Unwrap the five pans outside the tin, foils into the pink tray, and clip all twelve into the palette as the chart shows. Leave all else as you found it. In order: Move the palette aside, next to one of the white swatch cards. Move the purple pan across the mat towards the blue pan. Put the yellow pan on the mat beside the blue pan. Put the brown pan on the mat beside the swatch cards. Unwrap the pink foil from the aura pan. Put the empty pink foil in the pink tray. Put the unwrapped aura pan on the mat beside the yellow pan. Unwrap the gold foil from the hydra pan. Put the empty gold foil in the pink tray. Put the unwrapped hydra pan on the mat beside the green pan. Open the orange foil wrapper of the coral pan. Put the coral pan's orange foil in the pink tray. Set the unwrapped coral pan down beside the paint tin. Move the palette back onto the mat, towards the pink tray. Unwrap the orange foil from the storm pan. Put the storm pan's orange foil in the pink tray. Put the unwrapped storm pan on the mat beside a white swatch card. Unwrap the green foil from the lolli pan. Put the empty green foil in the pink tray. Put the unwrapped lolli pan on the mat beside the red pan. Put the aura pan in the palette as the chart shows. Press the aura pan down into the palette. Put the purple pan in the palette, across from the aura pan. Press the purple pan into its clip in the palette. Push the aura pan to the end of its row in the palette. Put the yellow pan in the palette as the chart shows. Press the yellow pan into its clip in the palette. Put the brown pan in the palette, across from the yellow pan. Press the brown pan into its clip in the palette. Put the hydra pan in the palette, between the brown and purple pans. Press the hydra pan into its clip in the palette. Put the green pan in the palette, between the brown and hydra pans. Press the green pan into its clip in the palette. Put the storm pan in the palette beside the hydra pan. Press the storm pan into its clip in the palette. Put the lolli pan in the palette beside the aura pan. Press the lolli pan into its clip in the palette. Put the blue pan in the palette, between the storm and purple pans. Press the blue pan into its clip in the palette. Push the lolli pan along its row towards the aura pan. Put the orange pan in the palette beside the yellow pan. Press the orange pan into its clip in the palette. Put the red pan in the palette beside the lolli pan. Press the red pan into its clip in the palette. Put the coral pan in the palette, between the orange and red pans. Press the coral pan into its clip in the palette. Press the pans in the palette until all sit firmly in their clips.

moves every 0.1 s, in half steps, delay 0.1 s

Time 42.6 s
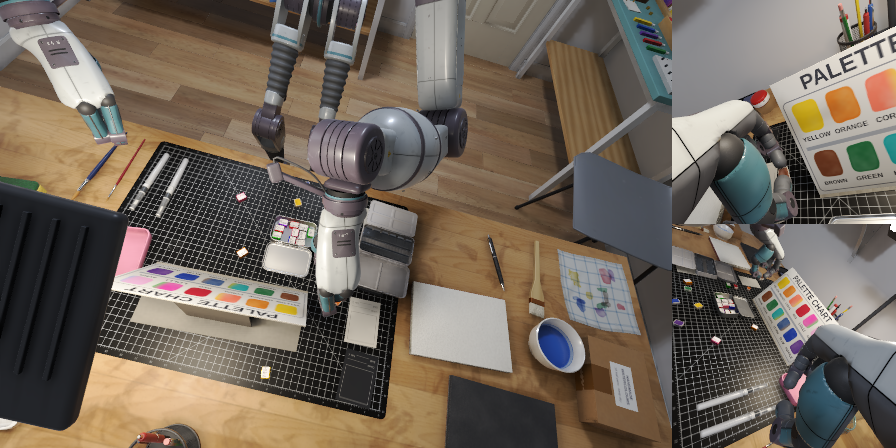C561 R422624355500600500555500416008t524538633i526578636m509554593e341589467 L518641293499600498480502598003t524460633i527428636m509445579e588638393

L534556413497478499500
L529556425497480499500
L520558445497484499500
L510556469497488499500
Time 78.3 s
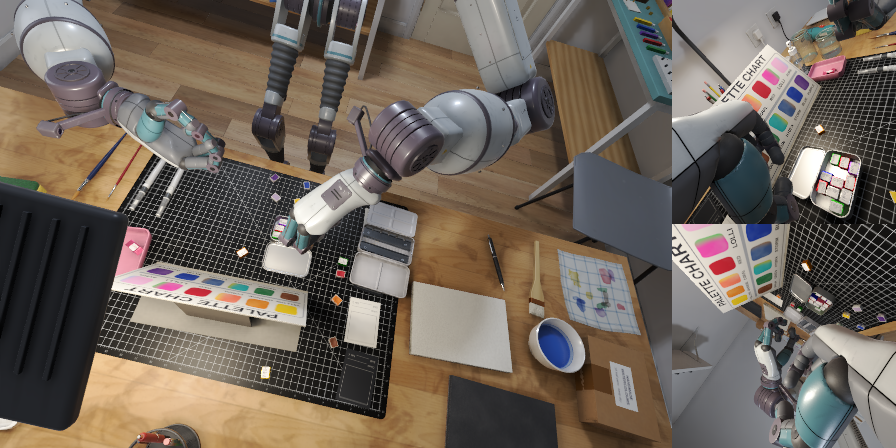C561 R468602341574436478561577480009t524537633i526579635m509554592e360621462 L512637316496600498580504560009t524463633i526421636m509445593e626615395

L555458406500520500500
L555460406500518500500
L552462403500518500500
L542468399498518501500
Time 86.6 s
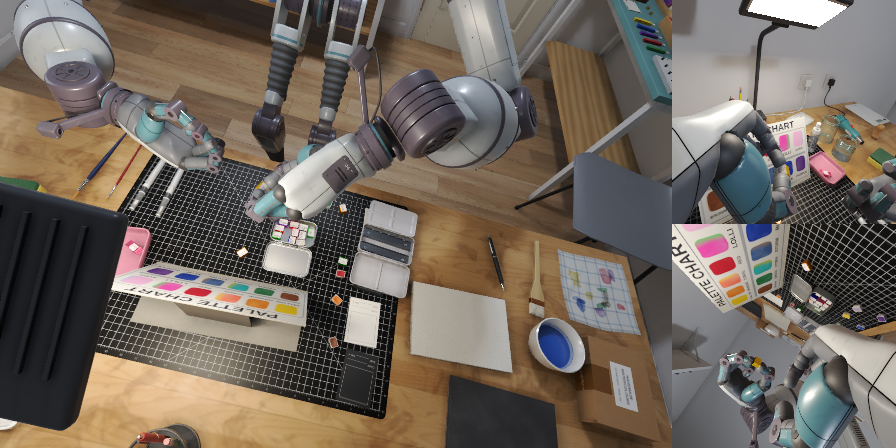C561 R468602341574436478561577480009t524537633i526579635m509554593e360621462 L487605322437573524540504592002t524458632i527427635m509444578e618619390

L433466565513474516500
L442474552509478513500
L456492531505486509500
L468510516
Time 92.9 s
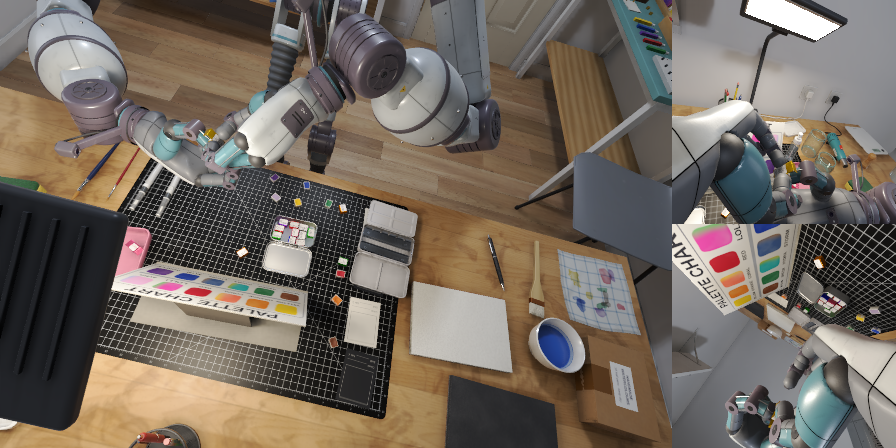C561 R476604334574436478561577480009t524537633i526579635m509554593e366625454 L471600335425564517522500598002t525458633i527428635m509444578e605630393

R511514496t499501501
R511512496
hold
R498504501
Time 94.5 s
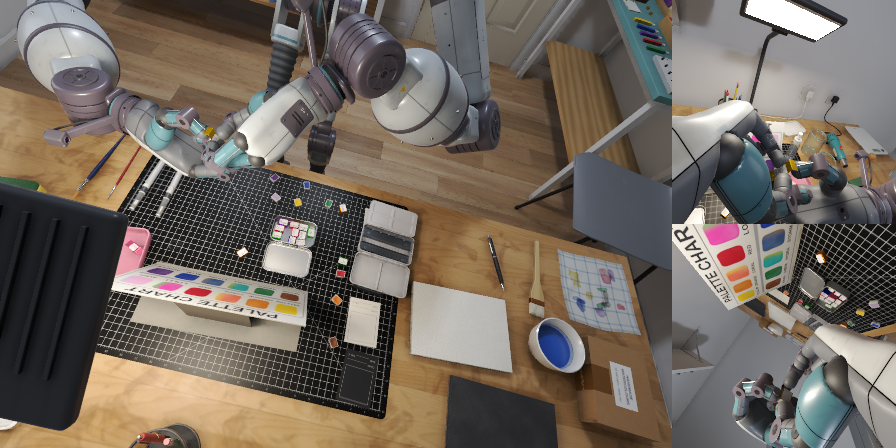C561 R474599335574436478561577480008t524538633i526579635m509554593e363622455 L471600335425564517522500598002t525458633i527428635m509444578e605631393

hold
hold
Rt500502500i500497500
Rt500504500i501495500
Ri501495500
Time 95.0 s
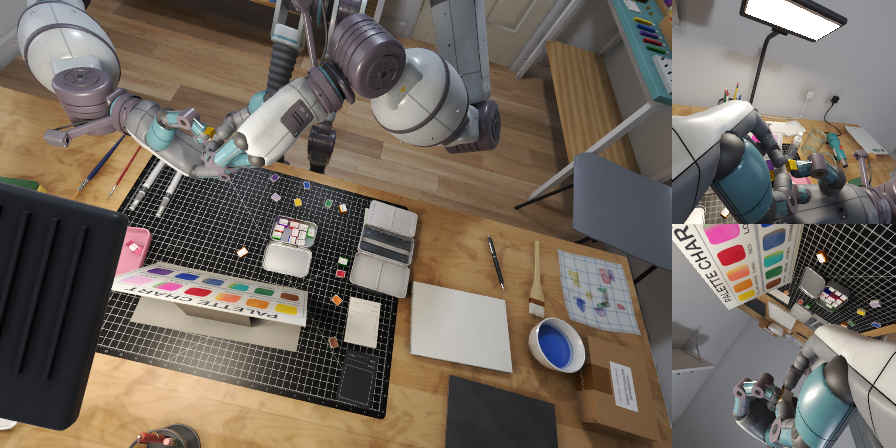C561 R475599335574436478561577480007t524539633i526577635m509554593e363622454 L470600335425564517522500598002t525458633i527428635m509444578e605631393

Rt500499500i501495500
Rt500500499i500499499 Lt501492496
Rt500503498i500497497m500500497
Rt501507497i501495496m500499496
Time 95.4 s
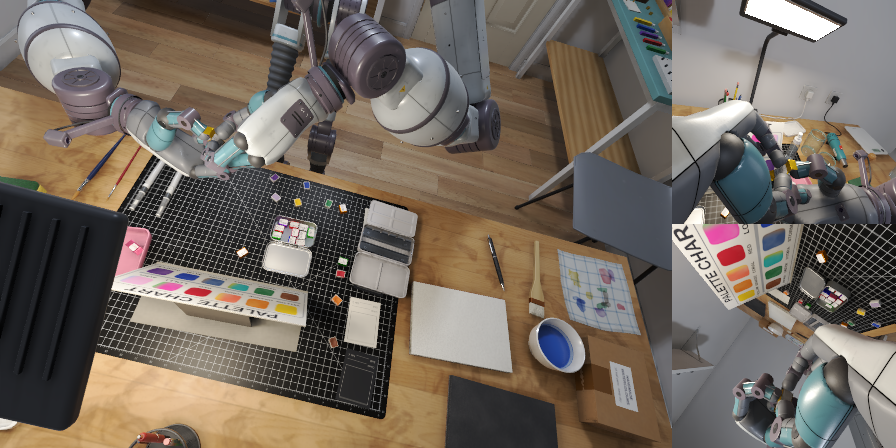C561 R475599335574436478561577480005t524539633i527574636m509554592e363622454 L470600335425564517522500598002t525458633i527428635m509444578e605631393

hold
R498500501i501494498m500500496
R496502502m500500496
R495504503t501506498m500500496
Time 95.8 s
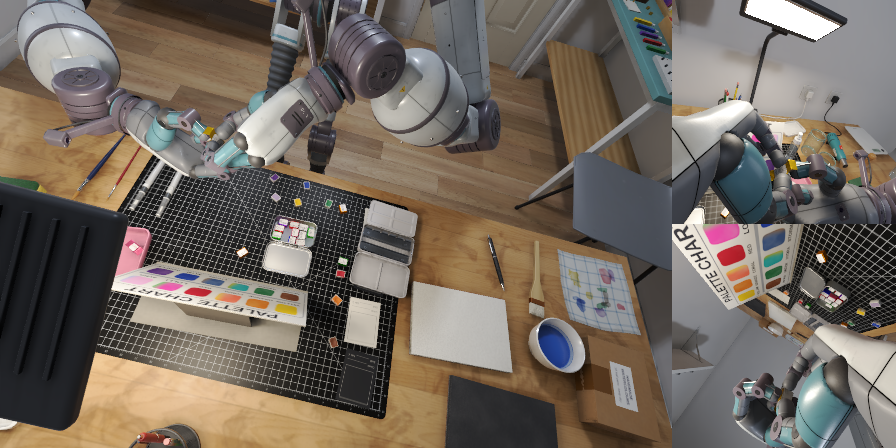C561 R474599335574436478561577480003t524540632i527574635m509554587e363622454 L470600335425564517522500598002t525458633i527428635m509444578e605631393

R492506502m500500496
R489510504
R486514503m500500496
R487512505
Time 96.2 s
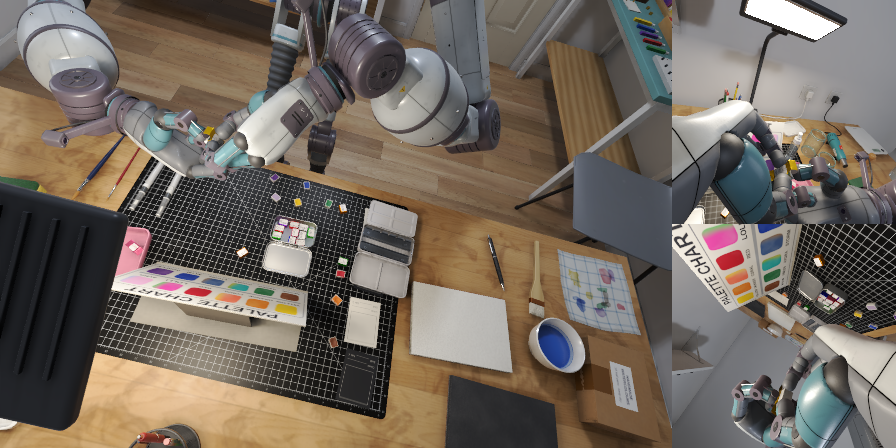C561 R472600336574436478561577480003t524540633i527574635m509554583e363622456 L470600335425564517522500598002t525458633i527428635m509444578e605631393

R493506504
Rm500501498
R500500500
hold
R495504503 L502498499499500498500
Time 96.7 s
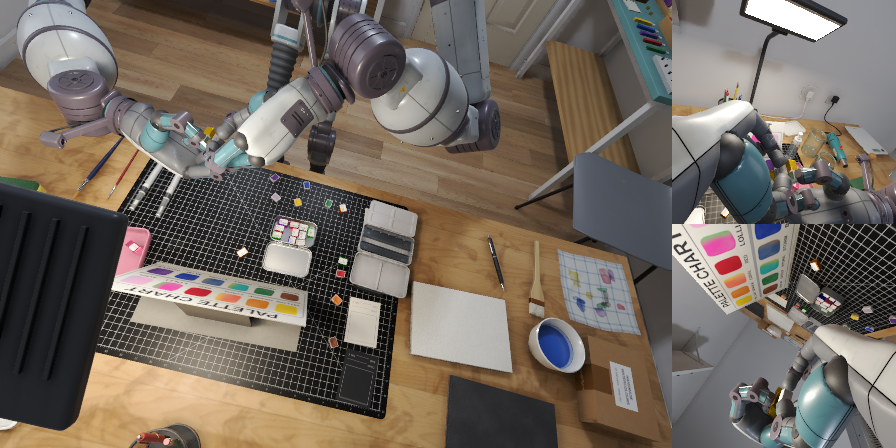C561 R471602336574436478561577480004t524540633i527574635m509555579e363622457 L471600335425564517522500598002t525458633i527428635m509444578e605631393

R484512516 L509492495500496496500
R473516533 L503496494499494489500
R467512560 L479518491499490482500
R464508584 L450542489500486475500
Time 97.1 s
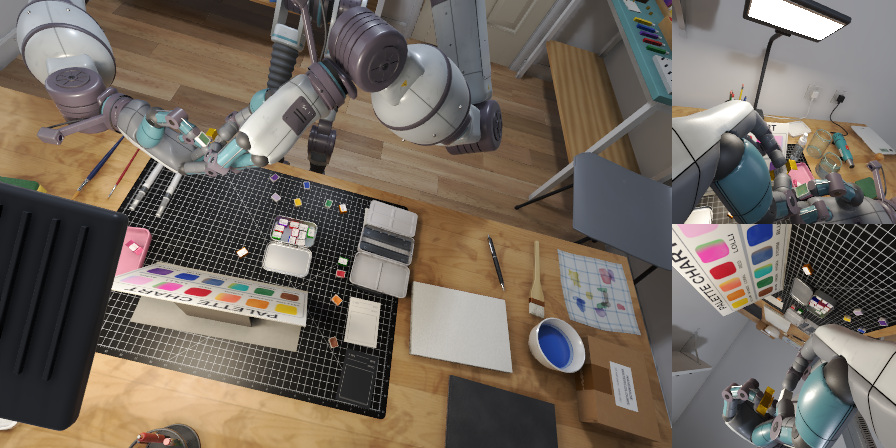C561 R467604341574436478561577480004t524540633i527574635m509555579e361622462 L471600333428568514519500598002t525458633i527428635m509444578e604629391

R458508598e462466601 L432560485500484470500
R455508605e460458606 L427564483500482468500
R456506607 L427568483500482466500
R460506602 L427568483500482466500
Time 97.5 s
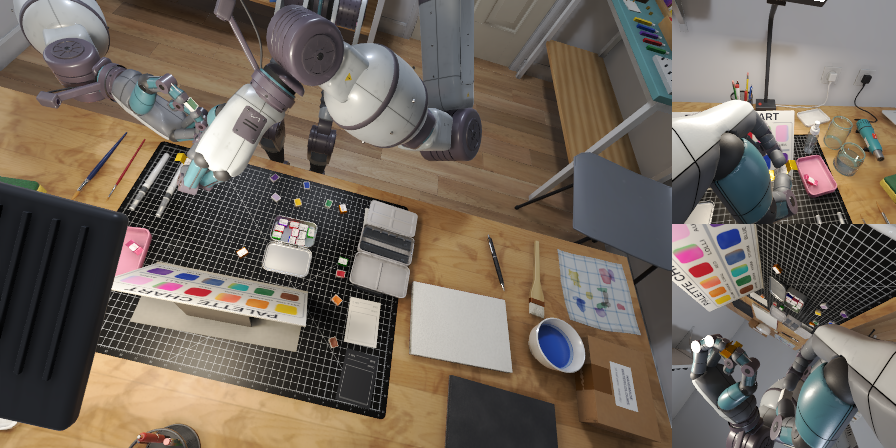C561 R459605361574436477560577480004t524540633i527574635m509555579e354616481 L459612330441581507507496600002t525458633i527428635m509444578e589630383

R465504590e495476599 L426566482500480466500
R470506574e513500589 L423568481500480466500
R477506554e520510569 L423568481500480466500
R484504534e512504542 L424570483500482466500
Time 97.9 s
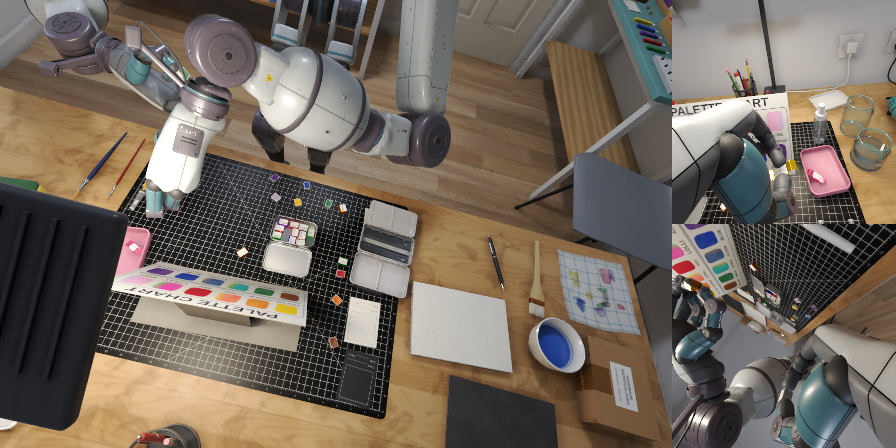C561 R451606378574436477560577480004t524540633i527574635m509555579e351609502 L444626326461592501493496600002t525458633i527428635m509444578e567629376

R494500515e505502518 L425568480498482467500
Re502502504 L425570480498482467500
L426568482498482467500
L434564484499482469500
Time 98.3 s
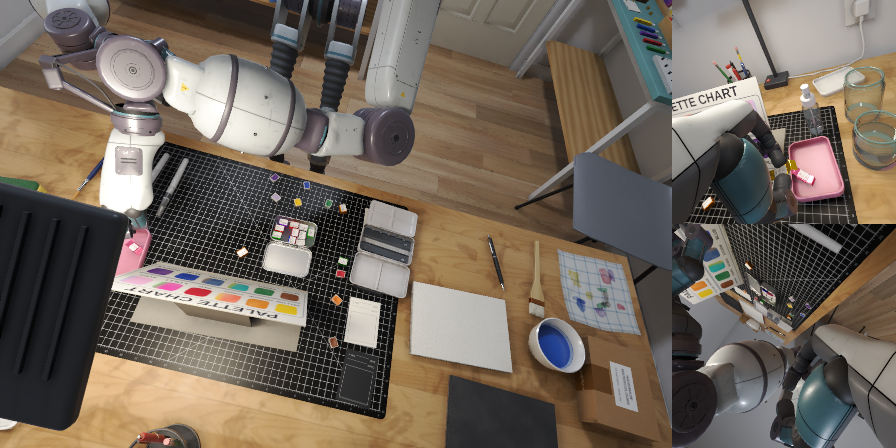C561 R450606381573436478561577480004t524540633i527574635m509555579e353610507 L430640322483598498480499598002t525458633i527428635m509444578e545626372

L450562489500486475500e412478503
L468554492499490482500e443486504
L486544496499494489500
L496530500500496496500
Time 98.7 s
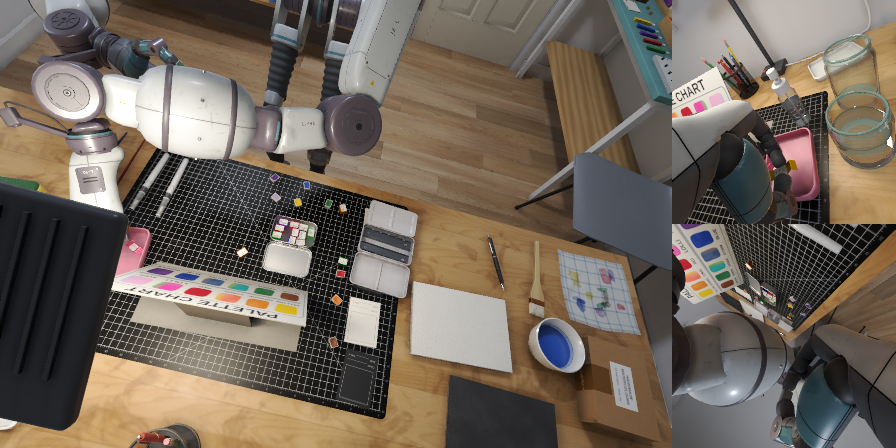C561 R450607381573436478561577480004t524540633i527574635m509555579e353610507 L421653319499600497471503596002t525458633i527428635m509444578e526621373

L500514500
L500504500
hold
hold
Lt500495498i501506497
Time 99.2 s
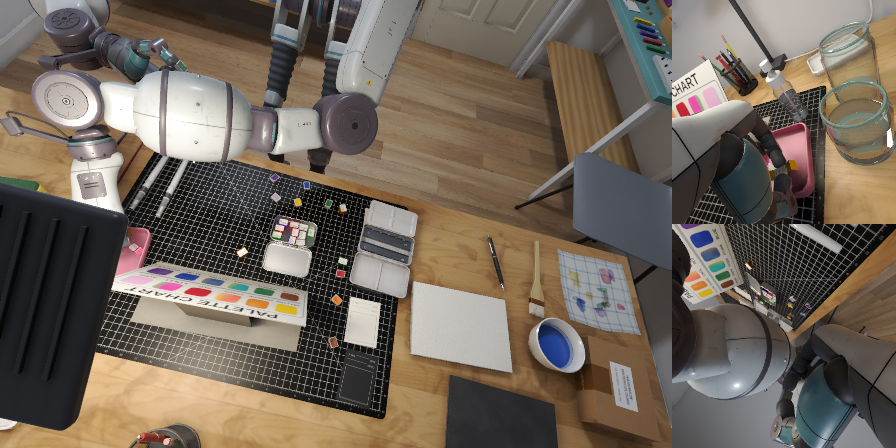C561 R450606381573436478561577480004t524540633i527574635m509555579e353610507 L421655319500600497470503595002t525458633i527428635m509444578e524622374

Lt500499500i500501500
Lt500501500i500499500
hold
Lt500501500i500499500
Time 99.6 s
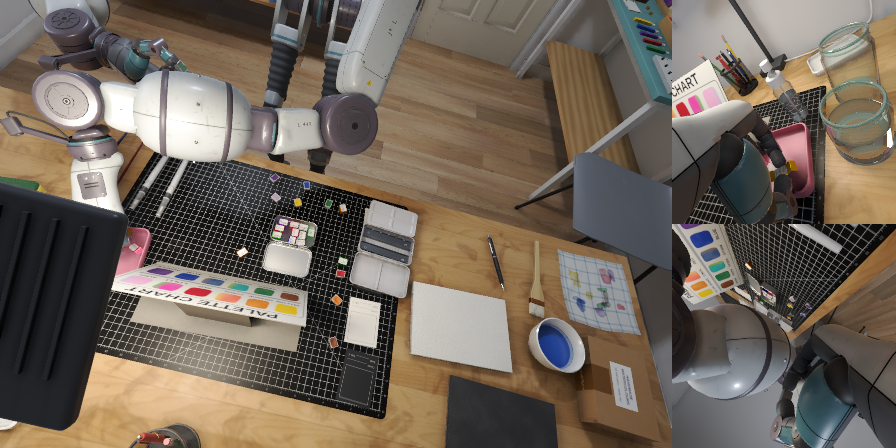C561 R450606381573436478561577480004t524540633i527574635m509555579e353610507 L421655319500600497470503595004t525460633i527427636m509444578e524622374

Lt500501500i500499500
Lt500505500i499496500
Lt500506499i499492499m500501506
Lt500504500i499494500m500501507
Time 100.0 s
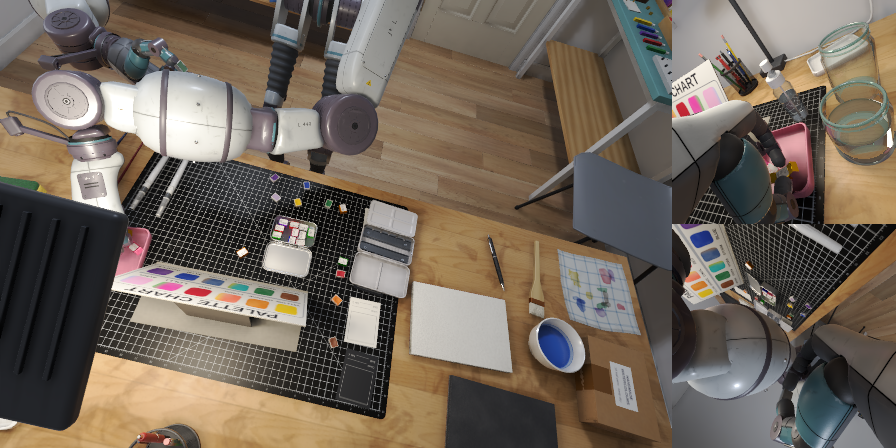C561 R450606381573436478561577480004t524540633i527574635m509555579e353610507 L421655319500600497470503595008t525463633i526424636m509444579e524622374

Lt500501500i500497500m500500507
L500494500t500499500m500500507
L503476501499502503500m499500506
L511456503498506508500m499501506
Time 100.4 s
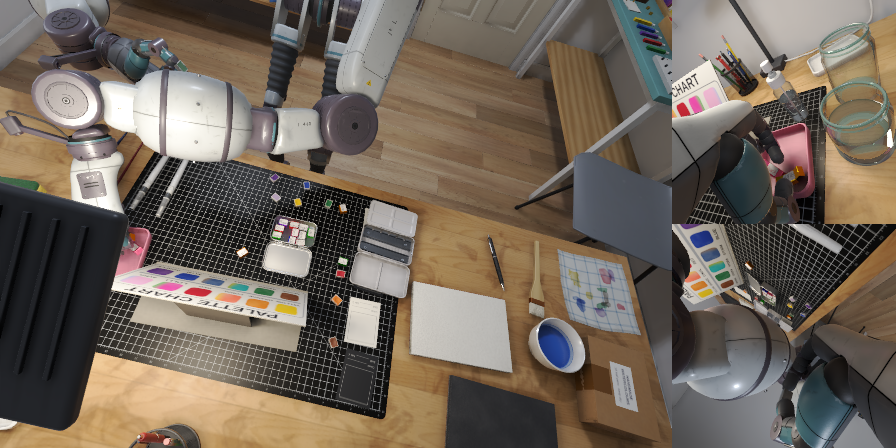C561 R450606381573436478561577480004t524540633i527574635m509555579e353610507 L421654319500600497470503595012t524465633i526419635m509445588e524622374

L529444507498510517500
L550438511499514523500e588514490
L568432515500516530500e611520494
R504498495 L576430517502518533500e621522504
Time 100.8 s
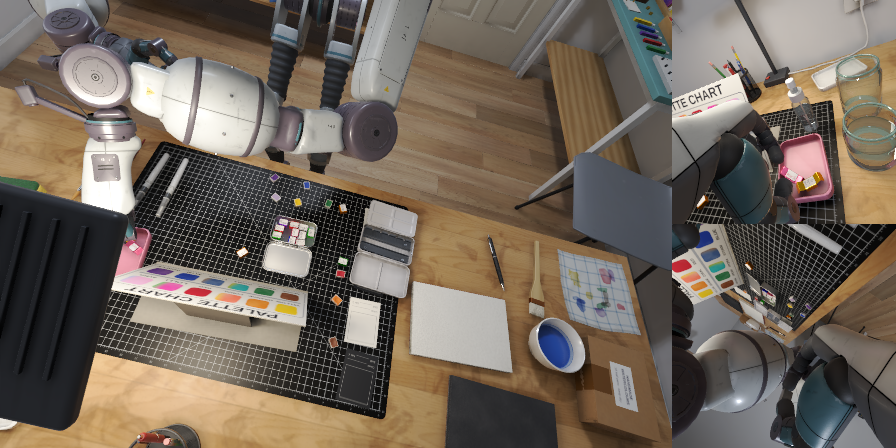C561 R450606381574436478561577480004t524540633i527574635m509555579e353610507 L428642321487599496477502597011t524464633i526419635m508446593e535623372

R510496481 L580432520502520533500e623524512
R518492463 L579428518500520534500e620520518
R527494446 L580430517500518534500e618518524
R535488431 L580430517500518534500e616512528
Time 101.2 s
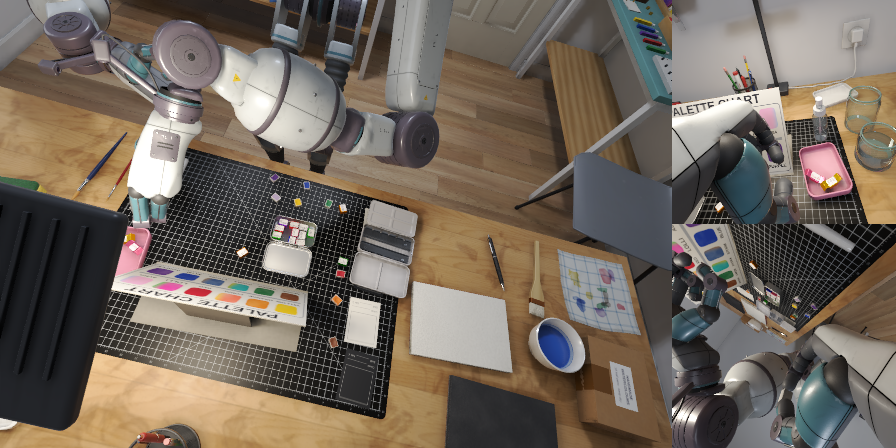C561 R453605376574436478561577480004t524540633i527574635m509555579e353612503 L443628325464593499491498600011t524464633i526419635m508446593e559628374

R542486420 L579430518503520535500
R546484413 L579430518503520535500
R546486409 L579430516501520536500
R546486409 L578432517500520534500
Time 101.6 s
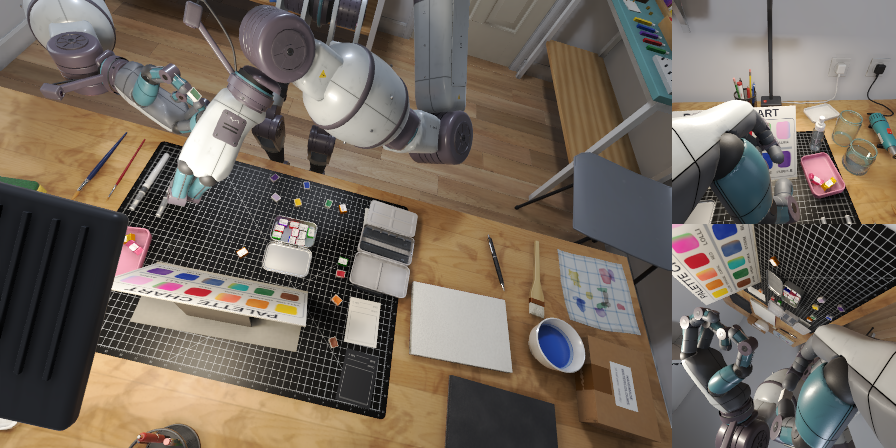C561 R462603360574436479561577480004t524540633i527574635m509555579e357620486 L458613329444582505505497600011t524464633i526419635m508446593e582630380

R546484413 L578432517500520534500e606492547
R541486420 L566442516501518531500e593490545
R534488433 L543462513501514527500
R526492447502502499500 L516484512502510520500
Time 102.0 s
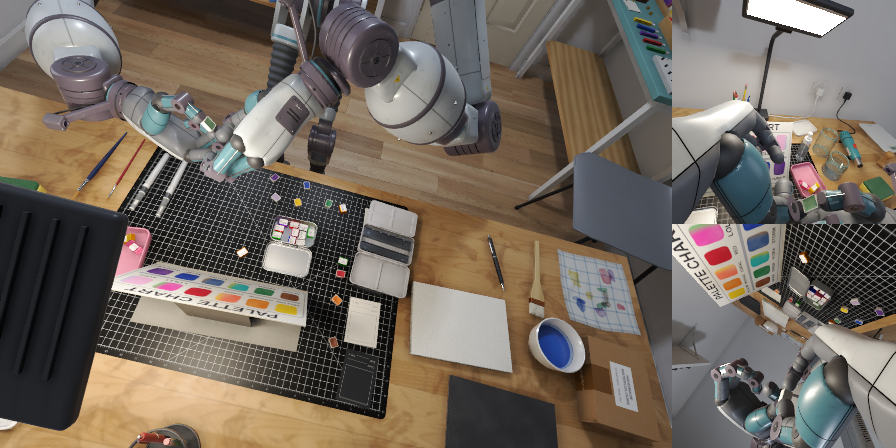C561 R471600342574436479561577480004t524540633i527574635m509555579e364626465 L472599333428569513518500598011t524464633i526419635m508446593e602628389

R517494461 L493504508
R510496476 L484514504
R503498489
hold
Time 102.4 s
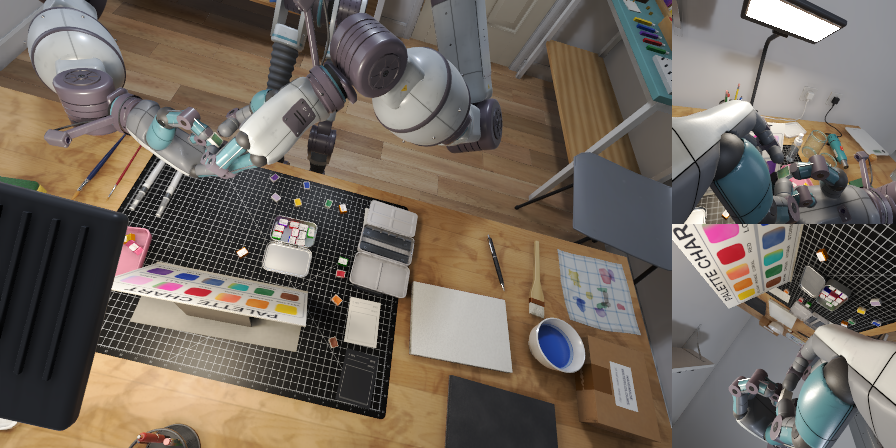C561 R474598335573435478561576480004t524540633i527574635m509555579e368627456 L471600335425564516521501598011t524464633i526419635m508446593e605630393

hold
hold
Lt500498500i500503500
Lt499496500i500505500
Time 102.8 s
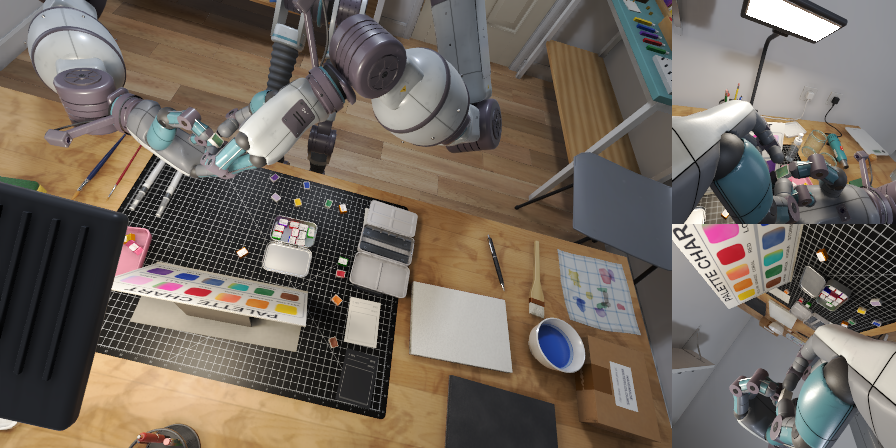C561 R475598335573436478561577480004t524540633i527574635m509555579e368627456 L471600335425564516521501598011t524464633i526419635m508446593e605630393

Li500505500
Lt500497500i501505500
Li501505500
Lt501498500i501505500
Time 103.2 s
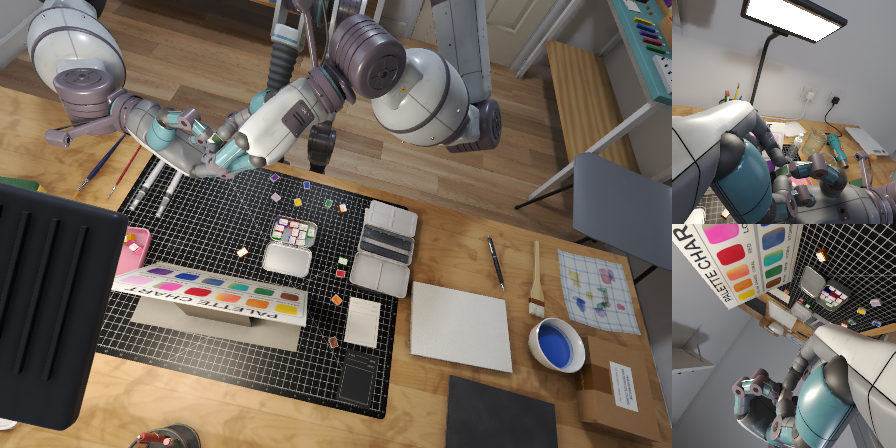C561 R474599335573436478561577480004t524540633i527574635m509555579e368627456 L471600335425564516521501598004t524460633i527425636m508446593e605630393

Lt500497500i500505500
Lt500501500i500501499
Lt500499499i500502498m500500499
Lt501497498i501504497m501500496
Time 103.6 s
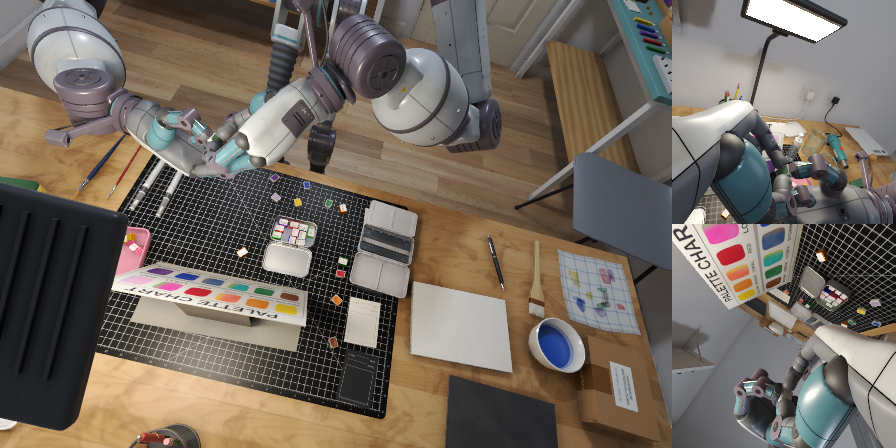C561 R474599335573436478561577480004t524540633i527574635m509555579e368627456 L471600334425564516521501598002t524460633i527428636m508446593e605630393

Lt501495498i501505498
Rt501508497m500501500 Lm500500496
Lt501495498i501505498m500500496
Lm500500496
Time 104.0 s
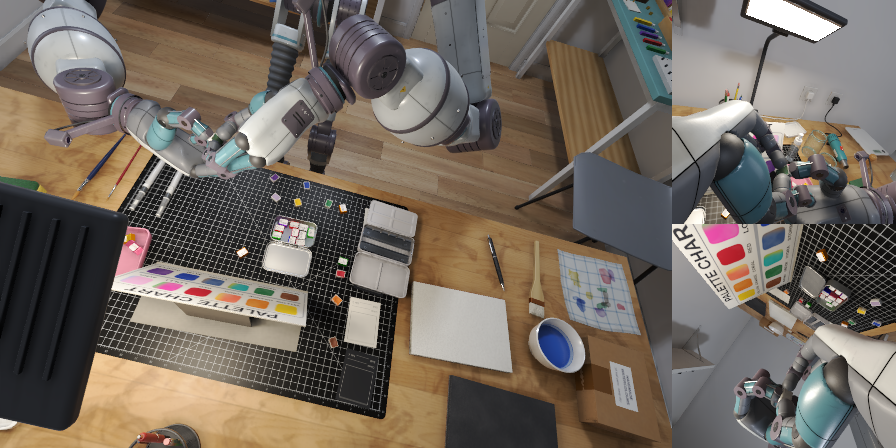C561 R474599335573436478561577480004t524540633i527574635m509555579e368627456 L471600334425564516521501598001t524459632i527429635m509446588e605630393

Lm500500496
Rt501504498i501496498 Lt500495499m500500496
Rt500501500i500499500 Lm500500496
Rt500499500i500501500
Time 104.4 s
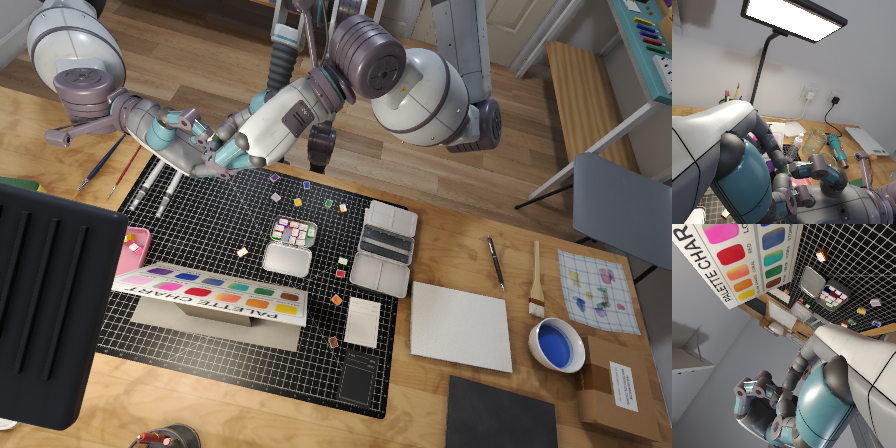C561 R474599335573436478561577480004t524540633i527574635m509556579e368627456 L471600334425564516521501598000t524458633i527429635m509445583e605630393

Lm500499497
Rt500499500i500501500
Rt500499500i500502500
Rt500497500i499503500
hold
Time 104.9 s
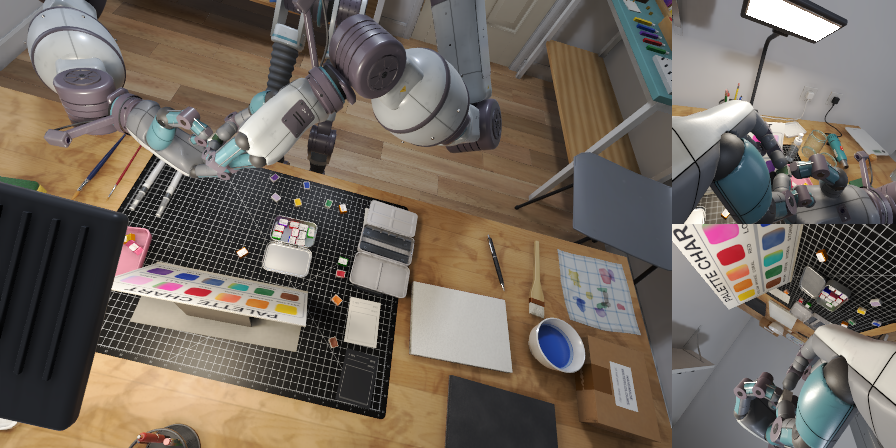C561 R474599335573436478561577480007t524539633i527576635m509556579e368627456 L471600335425564516521501598001t524458633i527429635m509444579e605630393

Rm500500501
Rt500501500i500501500m500499507
R496504502m500500507 L504496500
R489512504m500500507 L519484497498504496500
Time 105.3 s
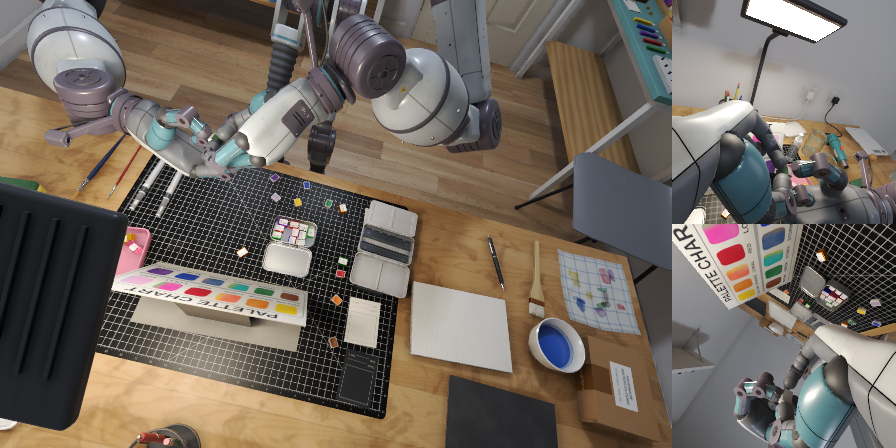C561 R474599335573436478561577480009t524537633i526578635m509555583e368627456 L471600335425564516521501598001t524458633i527429635m509444579e605630393

R480516509m500500507 L532482496496510493500
R473516517m500499506 L539498501492518490500
R476512522m500499505 L543524508489522488500
R484506525 L546540513485526485500
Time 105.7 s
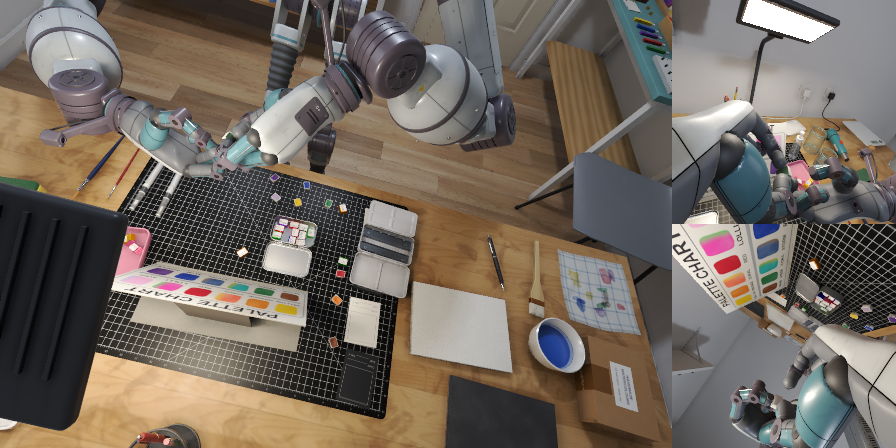C561 R470602337573436478561577480008t524538633i526579635m509554591e367627460 L477599335430569519530503595001t524458633i527429635m509444579e611626392

R493498520500500500500 L547550520484528484500
R496498509 L548554521482530485500
L547554520483530486500
L547554520482530485500
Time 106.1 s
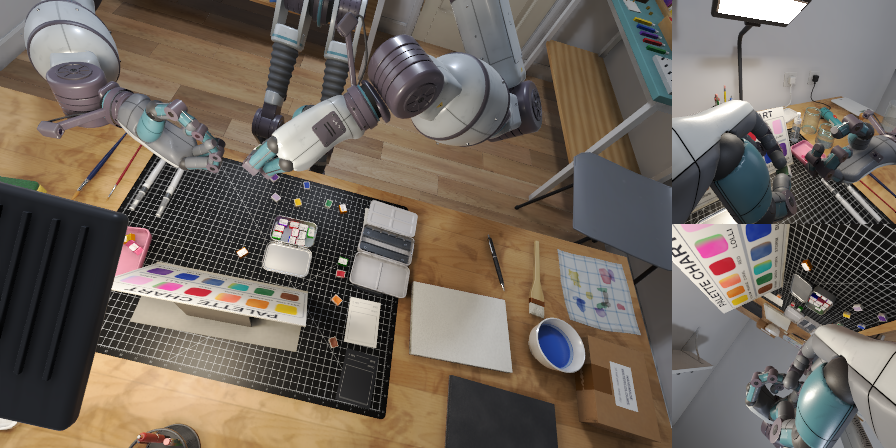C561 R468602341573436478561577480008t524538633i526579635m509554593e365626464 L488610339442578523549511587001t524458633i527429635m509444579e624620397

L547556520484528484500
L548554521484528484500
L548554521484530484500
L547554522482530485500
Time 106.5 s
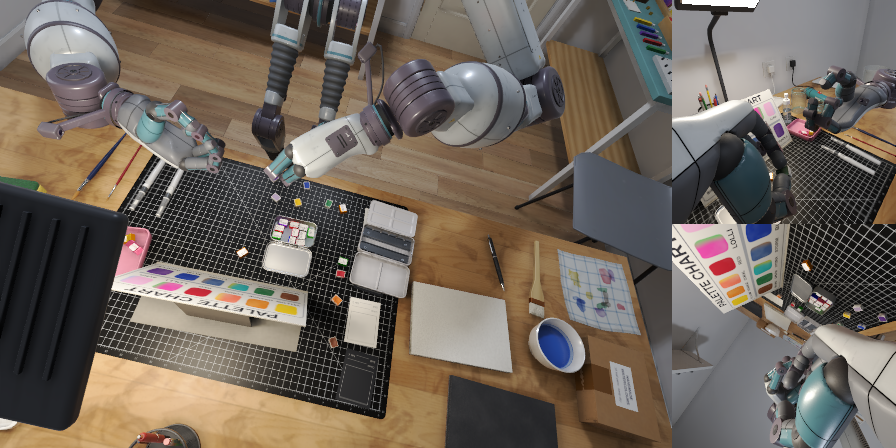C561 R468602341573436478561577480008t524538633i526579635m509554593e365627464 L498621343456587523567514573001t524458633i527429635m509444579e634613402

L546554521482530485500
L547556522484530484500
L547554522484528484500
L548554524482528485500
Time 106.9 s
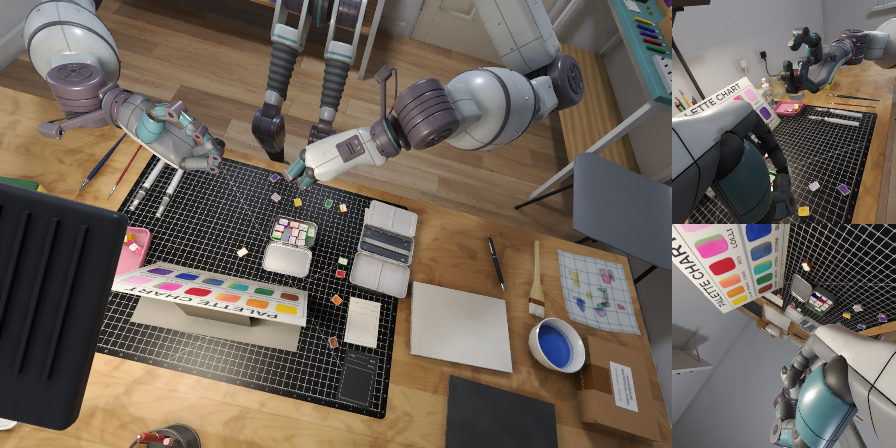C561 R468602341573436478561577480008t524538633i526579635m509554593e365627464 L508633348471594519582514555001t524458633i527429635m509444579e642608407

L549554523481530483500
L548556524483530482500
L545556523484528484500
R500500500 L545556523484528484500
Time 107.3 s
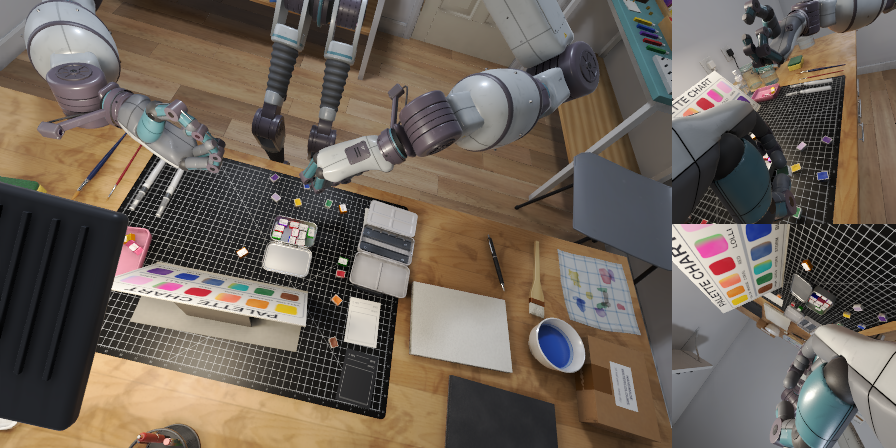C561 R468602341573436478561577480008t524538633i526579635m509554593e365627464 L518645352485598511593510535001t524458633i527429635m509444579e648602411

L540556519485526485500
L528560514487522489500
L514558508490518494500
L505546504492512498500
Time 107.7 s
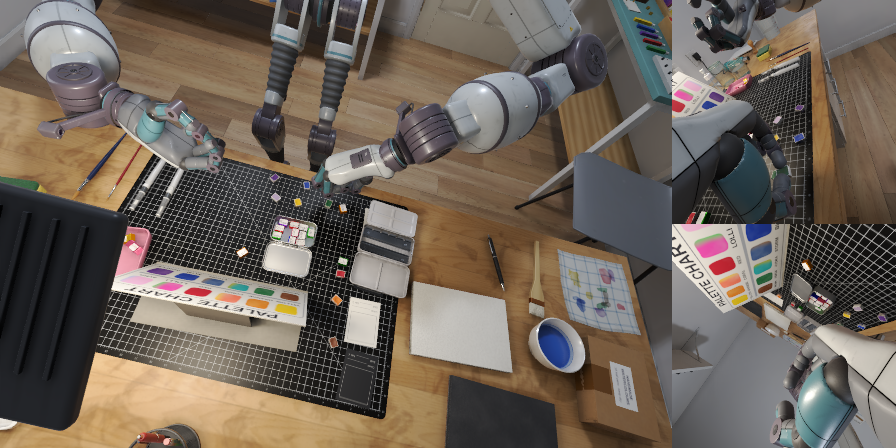C561 R468602341573436478561577480008t524538633i526579635m509554593e365627464 L526657355495600502598505518001t524458633i527429635m509444579e651600415

L501532502495506498500
hold
L500504500
hold
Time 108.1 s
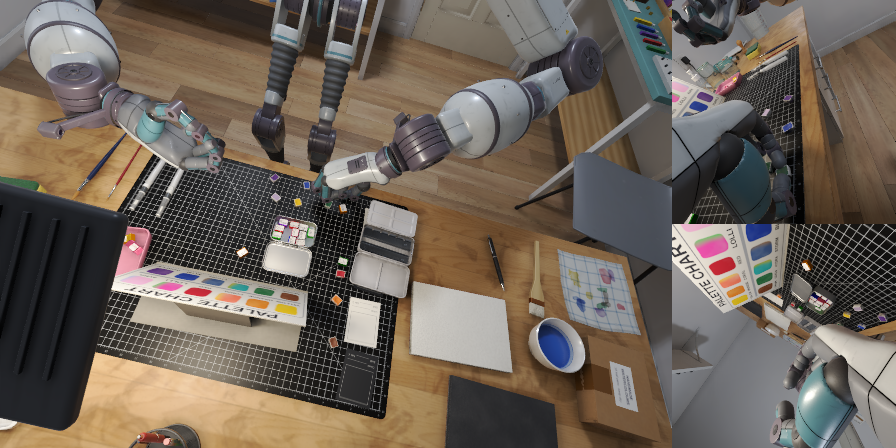C561 R468602341573436478561577480008t524538633i526579635m509554593e365627464 L526662356496600499599504514001t524458633i527429635m509444579e650601416

Lt502495498m500500499
Lt501497499i500503499
Lt500499500i500501500m500500501
Lt500501500i500499500m500500501
hold
Lt500501500i500499500
Lt500501500i500499500
Lt500505500i500495500
Lt500507501i499492500m500501505
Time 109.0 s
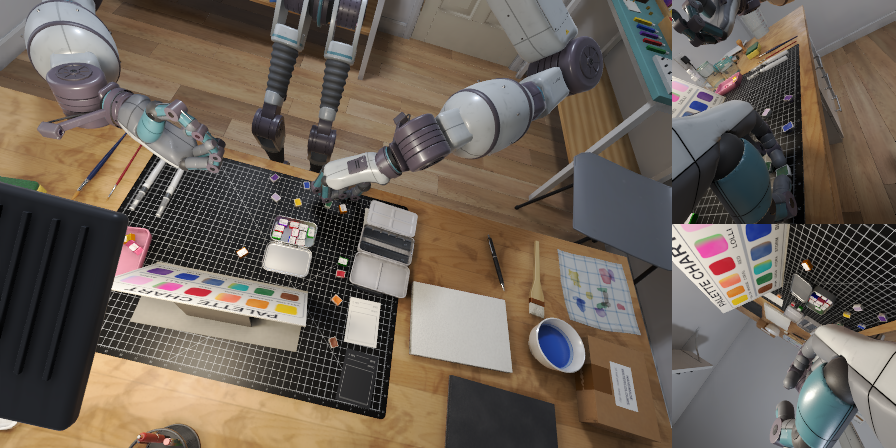C561 R468602341573436478561577480008t524538633i526579635m509554593e365627464 L526662356496600499599504514003t524460633i527427636m509444580e650601416

Lt500505501m500502509
Lt500501500i499497500m500502509
R499500507 L500494500m500500509
R498500522 L500476500500494500500i500501500
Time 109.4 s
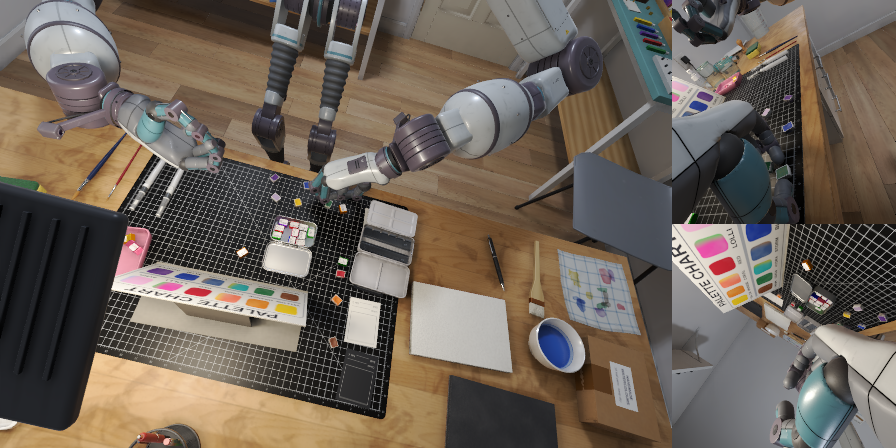C561 R468602341573436478561577480008t524538633i526579635m509554593e365627464 L526662355496600499599504514011t524465633i526420636m509447588e650602416

R495500541 L497456499500486500500t500497499i500503499m500499501
R494500560 L494438497500478500500t500499500i500501500m500499501
R491500576 L486434492500472500500
R492500584e471474575 L480436484500468500500i500499500
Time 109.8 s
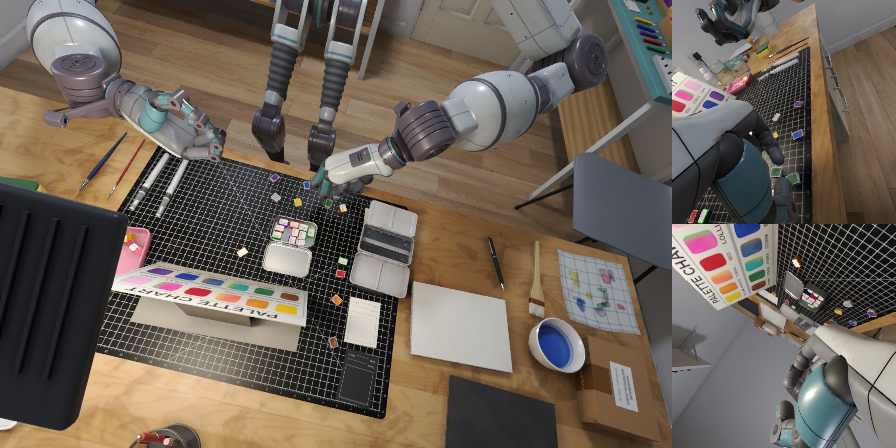C561 R468602348573436477561577480008t524538633i526579635m509554593e362625471 L526655355496600499597504523009t524463633i526422635m509446592e652599416

R491500587e472470577 L473442480500464500500
R492500577 L470442478500462500500t500499500
R494500563500498500500 L470442478500462500500
R497500545 L470444478500462500500
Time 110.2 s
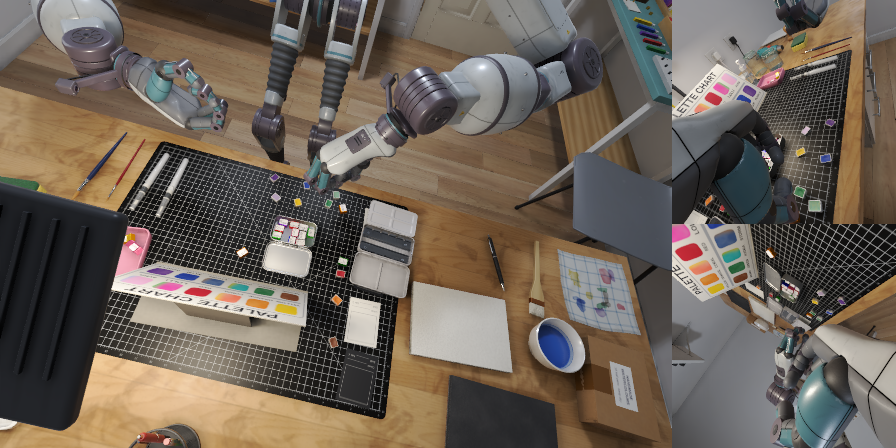C561 R466602365573436477561577480008t524538633i526579635m509554593e357620487 L521642351496600498589504546010t524463633i526421635m509445593e649602412

R498500529 L470444475498462501500
L470444475499462498500
R499500503 L471444477499464498500
L470444478499464498500
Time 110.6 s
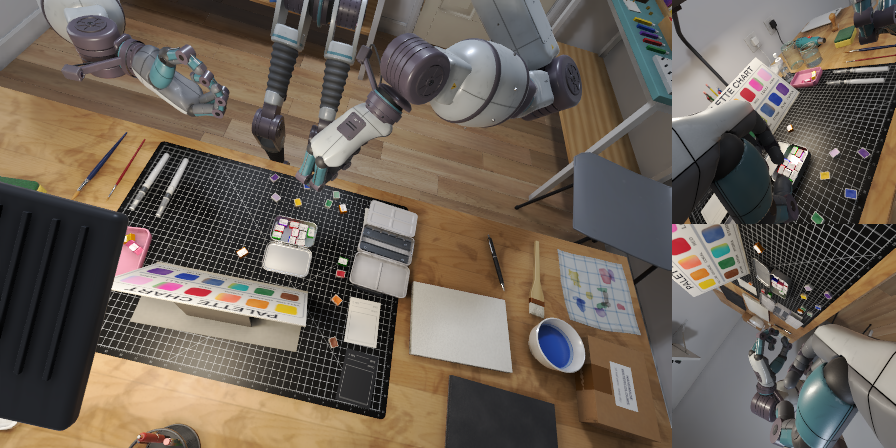C561 R465602372573436477561577480008t524538633i526579635m509554593e355617493 L515630346496600498572504569009t524462633i526421635m509445593e640609405

L470442478499462498500
L470442478499462498500
L470442478499462498500
L470446478499462498500e417504429
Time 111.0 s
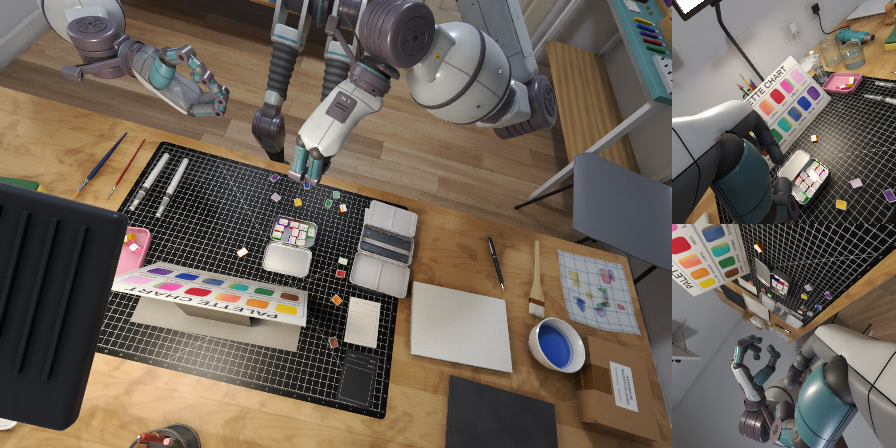C561 R465602372573436478561577480008t524538633i526579635m509554593e355617493 L509618342497600497551505586009t524462633i526421635m509445593e625615394

L469454476501462497500
L469476476501462497500e423500444
L469504476501464497500e443492454
L469532476499464498500e455494468
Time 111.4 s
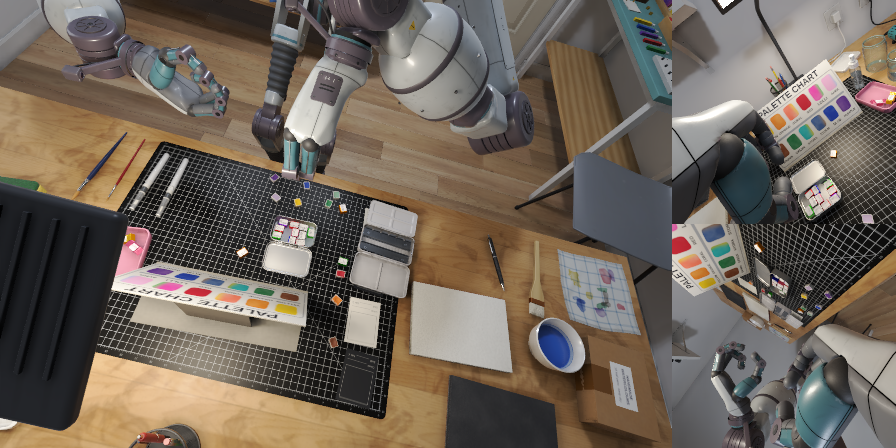C561 R465602372573436478561577480008t524538633i526579635m509554593e356617493 L503609337498600496526504596009t524462633i526421635m509445593e609616381

L470550475499462498500e451512481
L469556476499462498500e442528491
L469558476500462500500e438532495
L467558477500462500500e454504482
